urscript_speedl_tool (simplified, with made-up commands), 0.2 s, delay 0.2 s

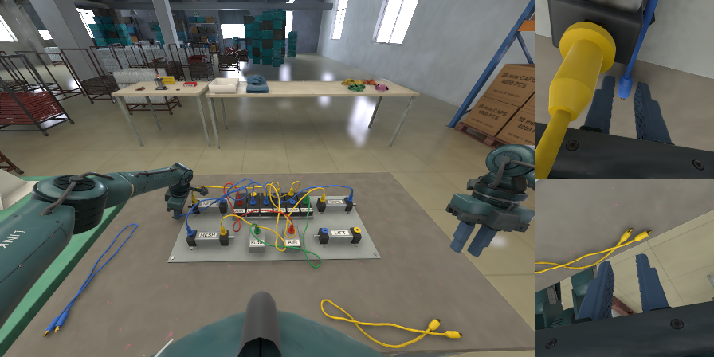R 460 387 221, -10 94 -33, 96 0 -28, 24. L -361 564 469, -33 94 -2, 5 -1 -100, 21. Base. Head -2 39. Camera 585, 0 63 78, 100 0 0

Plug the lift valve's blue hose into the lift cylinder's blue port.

right: speedl(in_tool([0.000, 0.000, 0.000, 0.00, 0.00, 0.00]), a=5)
right: rq_move(199)
left: speedl(in_tool([-0.001, 0.000, 0.001, 0.00, 0.00, 0.00]), a=5)
left: rq_move(254)
set_base([0.000, 0.000, 0.00])
set_head([0.00, 0.00])
